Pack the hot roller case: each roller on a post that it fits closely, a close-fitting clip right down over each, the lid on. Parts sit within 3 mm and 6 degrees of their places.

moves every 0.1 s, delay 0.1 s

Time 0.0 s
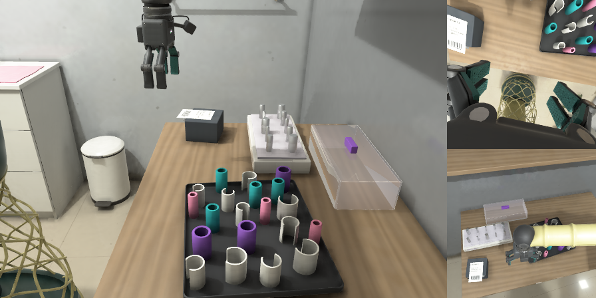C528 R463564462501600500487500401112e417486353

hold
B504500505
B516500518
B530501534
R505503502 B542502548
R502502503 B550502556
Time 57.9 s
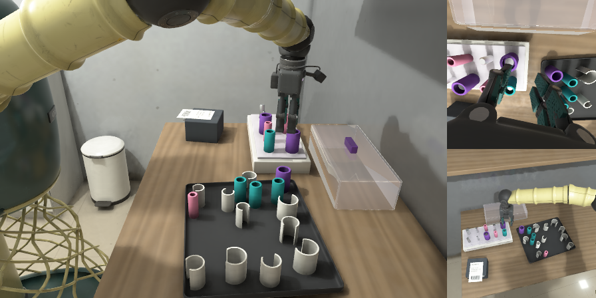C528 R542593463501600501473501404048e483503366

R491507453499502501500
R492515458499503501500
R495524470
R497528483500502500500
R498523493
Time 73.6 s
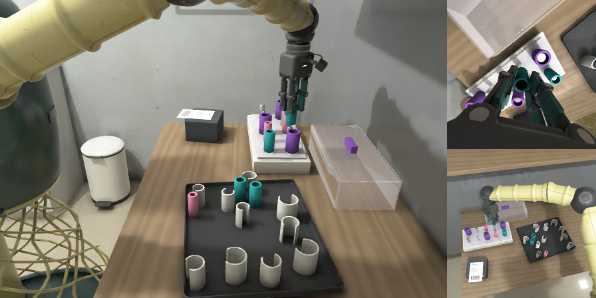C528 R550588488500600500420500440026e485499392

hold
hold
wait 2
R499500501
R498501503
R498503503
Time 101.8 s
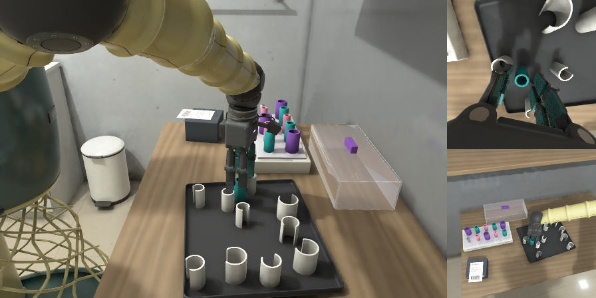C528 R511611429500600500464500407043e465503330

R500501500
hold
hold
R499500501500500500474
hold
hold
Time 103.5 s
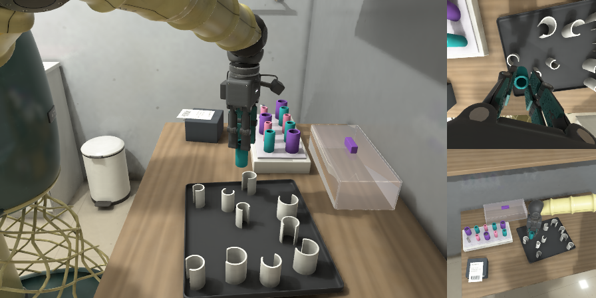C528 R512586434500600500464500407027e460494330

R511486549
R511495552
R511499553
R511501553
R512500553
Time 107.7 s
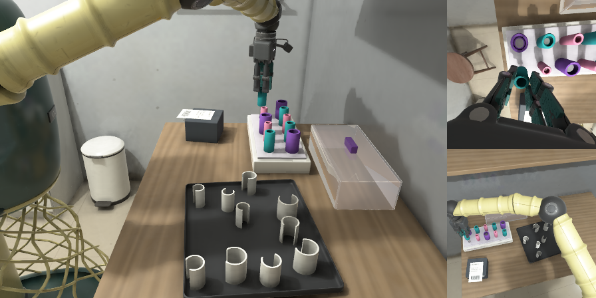C528 R534589534500600500464500407027e484505428

hold
R499500500
hold
R500502500
R500509500
R500516500
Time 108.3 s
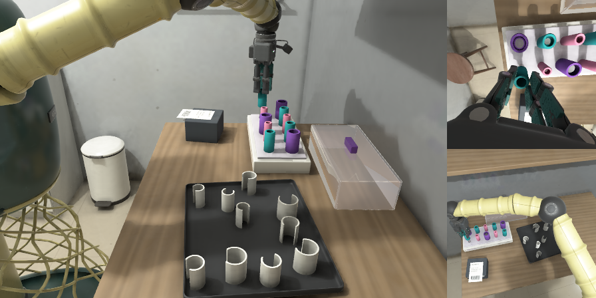C528 R534590534500600500464500407027e485505428

R500520500
R499519500
R499515500
R499510500e500503502
R499505500
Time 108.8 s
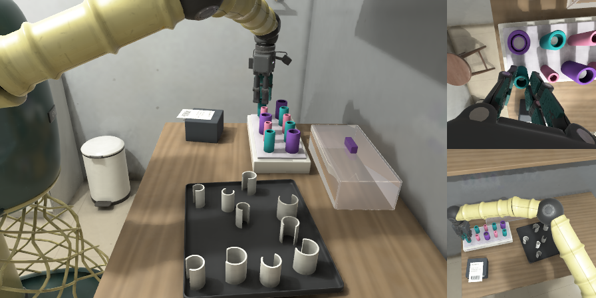C528 R534599534501600500464500407027e486510428

R499500500500500501514
R499500500500500501510
R500500499500500500500
hold
R500498500
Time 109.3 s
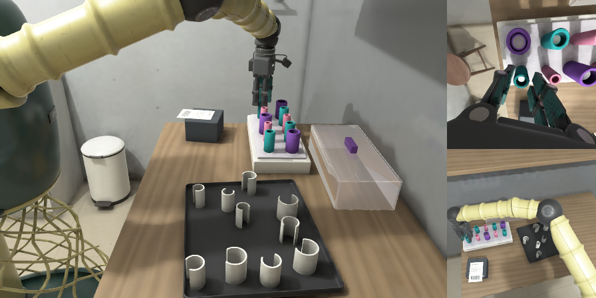C528 R534601534500600500464500407037e486510429

R500496501
R500494500
R500492500
R499490496
R497486483
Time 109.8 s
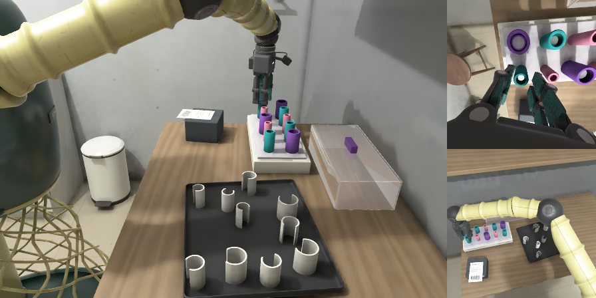C528 R534598534500600500464500407037e486509428

R495484469500499500521
R492489457e499480459
R491496451500499500500
R491499449500498501500
R491500448499498501500
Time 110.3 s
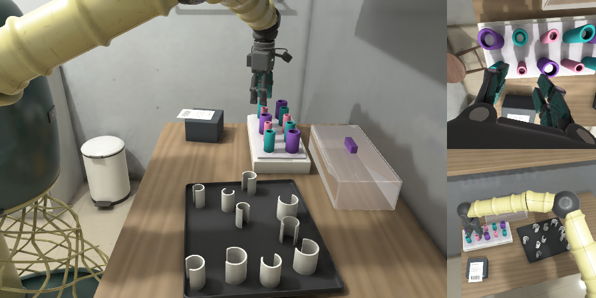C528 R531593516501600500465501406058e485500410

R492500448499498501500
R491499448e492490452
R491500448500498501500e490490453
R491499448e490493452
R491500448499498500500
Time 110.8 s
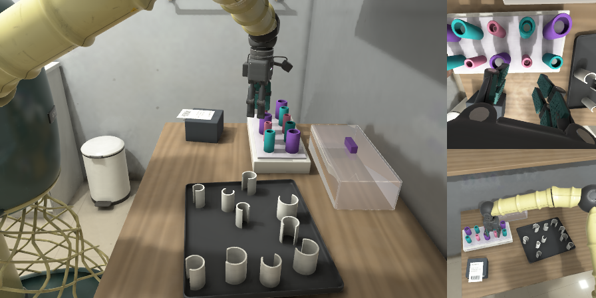C528 R526593488500600501469501405058e482495384

R491500448499498500500
R491500449
R492499449500498501500
R491500449
R491500448499498500500
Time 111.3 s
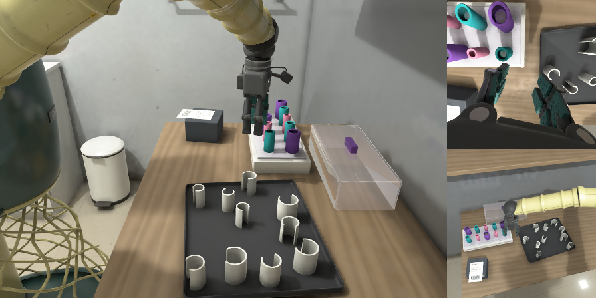C528 R522593463501600500471501404058e475494357

R491499449e478501457
R491499449499498501500e476503457
R491500449499498501500
R491500448
R492499449499499500500
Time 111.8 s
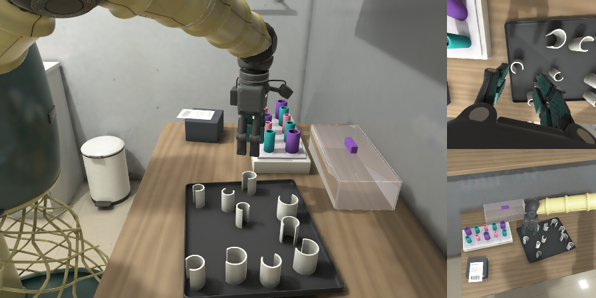C528 R517593435500600500475501403058e462497331

R492500449499498500500
R491500449499498500500
R492499448499498500500
R491499448
R492500449499499501500
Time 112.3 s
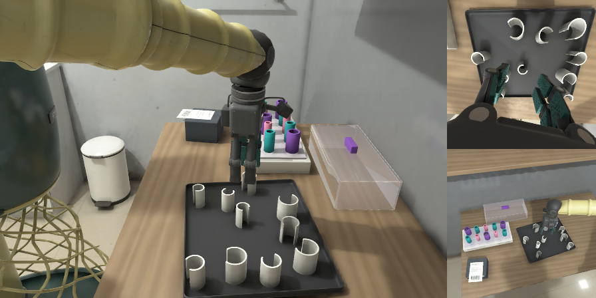C528 R511593404501600501479501402058e446505308

R492501449499498501500
R492505450499498500500
R492515454499498500500
R493525461
R497530475499499500500
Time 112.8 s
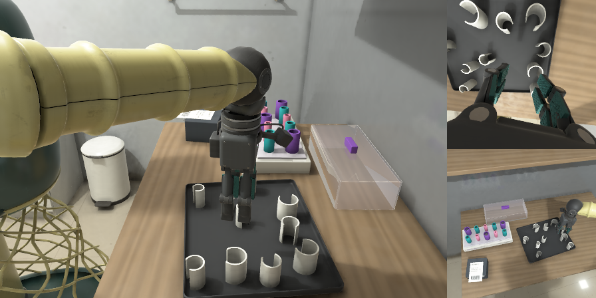C528 R506596377500600501482501402058e427520289

R498530487499499500500
R499523495
R500514498
R500506500
hold
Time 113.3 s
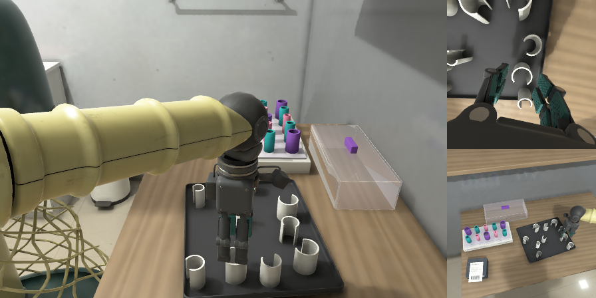C528 R505609369500600500483500401058e424527285

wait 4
R500499501
hold
hold
R499510501
R498520501
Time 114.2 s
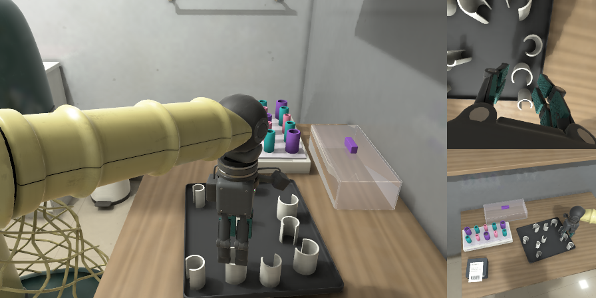C528 R506610369500600500483500401058e424527285

R499520500
R499515500
R499507500
hold
hold
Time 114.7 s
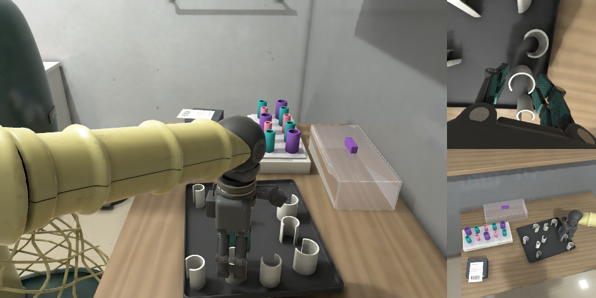C528 R505618369500600500483500401058e425528285

R500500501500500500474
hold
hold
hold
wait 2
R499493501
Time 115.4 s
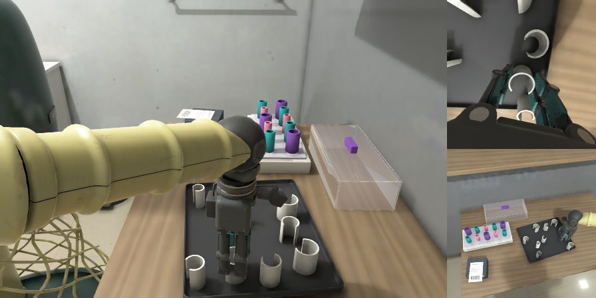C528 R505618369500600500483500401042e426528285

R500481501
R500467501
R500454502
R503449508
R507451518
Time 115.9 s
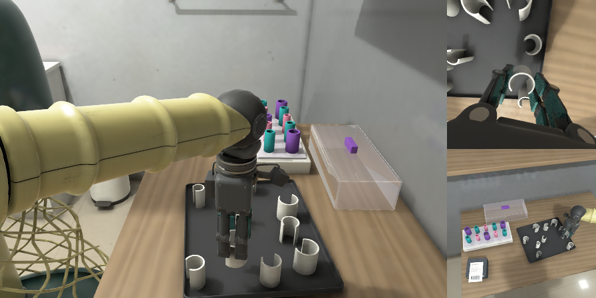C528 R505608369500600500483500401042e423526284

R513461530
R518474541
R520487547
R521495549
R521499550e538480538
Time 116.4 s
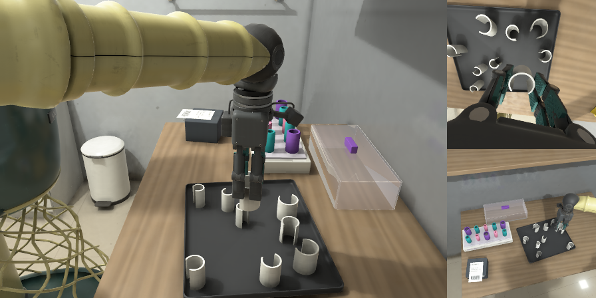C528 R513587387500600499483499401042e435509298

R521500551
R522501551
R522501551
R521500550
R521500551
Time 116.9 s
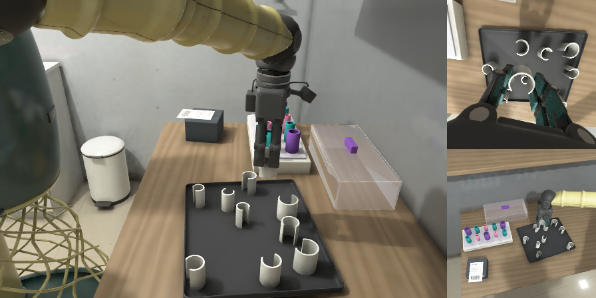C528 R524587414499600499483499401042e455499321

R521500550
R522500551
R522500550
R522501551
R522501550
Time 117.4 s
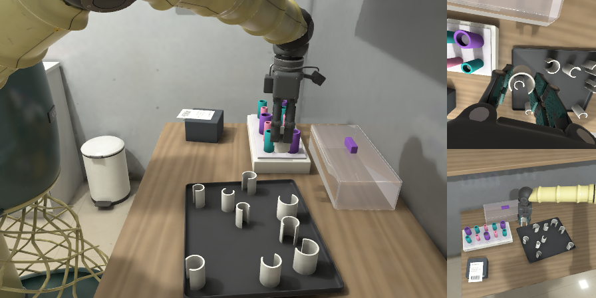C528 R536587441499600499483499401042e471496346

R522500550
R520501547
R518502542
R514503531
R509504519e506503520
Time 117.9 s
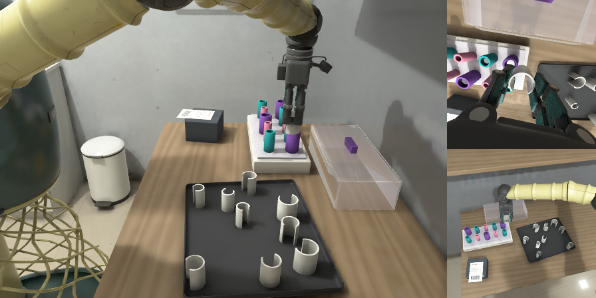C528 R547587467499600499483499401042e482499371

R505503509e502501510
R502502503e501501503
Re501501501
R501501500
hold
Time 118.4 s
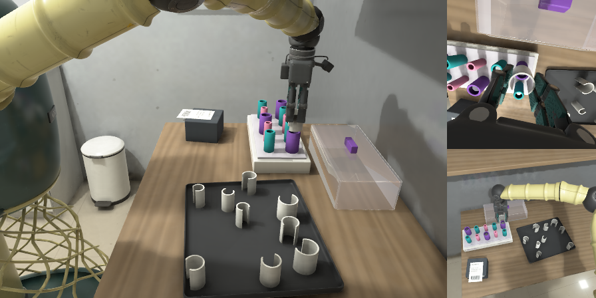C528 R550589473500600500483500401042e484500377

hold
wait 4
R499500500
R499500499
hold
hold
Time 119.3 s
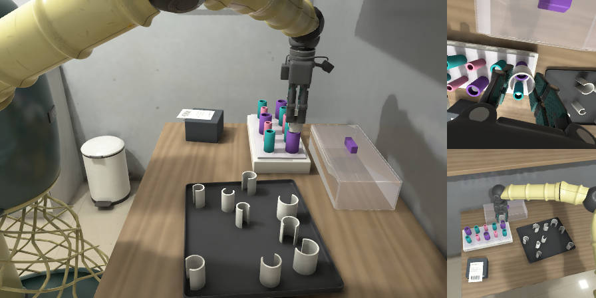C528 R550589472500600500483500401042e484500377

R500500501
hold
R499501500
R499503500
R500504500
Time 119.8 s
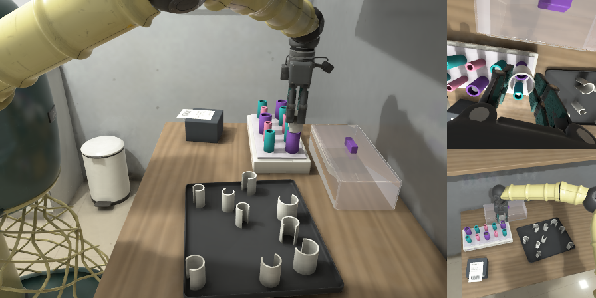C528 R550589472500600500483500401042e484500377

R500505500
R499506500
R499506500
R500505500
hold
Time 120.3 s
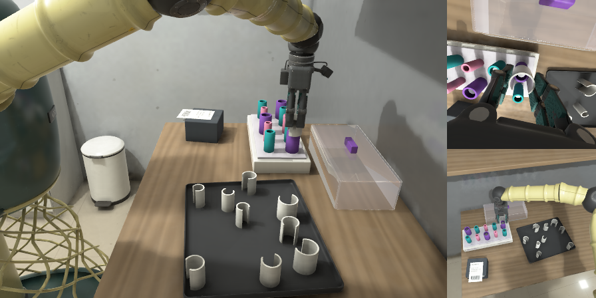C528 R549592472500600500483500401042e484501377

hold
hold
R500509500
R500519500
R500525501
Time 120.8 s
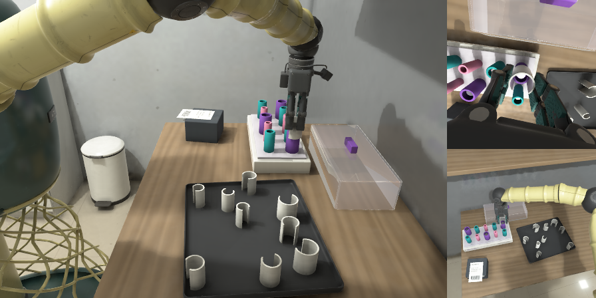C528 R550596472500600500483500401042e485502377

R500524501
R499521501
R500515500
R500508500
R499502500500500500515
